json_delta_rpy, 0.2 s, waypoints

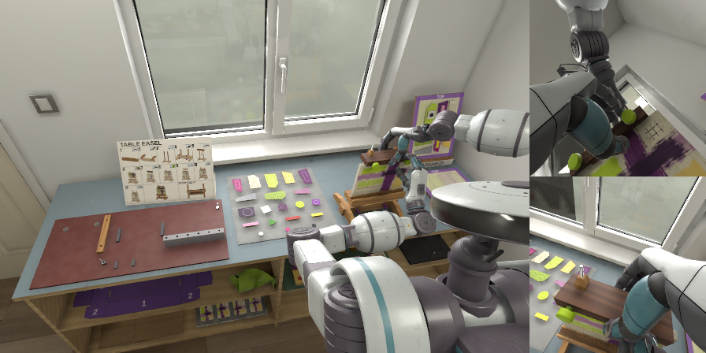R 797 -190 322, -5 34 -94, 99 14 0, 54, tips 21 15 153, 29 88 154, 6 89 154. L 741 -235 315, 98 15 -9, -11 16 -98, 37, tips 21 -29 153, 34 -86 154, 10 -87 154. Base. Camera -179 419 1112, 74 -8 -67, -9 -100 2

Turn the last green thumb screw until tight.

{"right": {"position": {"x": 0.2, "y": -1.8, "z": -0.1}, "rotation": {"roll": 0.2, "pitch": 0.0, "yaw": 0.0}, "grip": 0.33, "thumb": {"thumb_x": 3.5, "thumb_y": 35.1, "thumb_z": -6.0}, "index": {"index_x": 0.4, "index_y": -21.0, "index_z": -4.9}, "middle": {"middle_x": 1.0, "middle_y": -12.1, "middle_z": -3.5}}, "left": {"position": {"x": 3.0, "y": -18.7, "z": -9.0}, "rotation": {"roll": -0.2, "pitch": -0.1, "yaw": 0.2}, "grip": 0.30, "thumb": {"thumb_x": 0.1, "thumb_y": 0.2, "thumb_z": 0.0}, "index": {"index_x": -0.8, "index_y": 0.2, "index_z": 0.0}, "middle": {"middle_x": -0.5, "middle_y": 0.1, "middle_z": -0.1}}, "base": {"forward": 0.0, "left": 0.1, "turn_left": 0.0}}
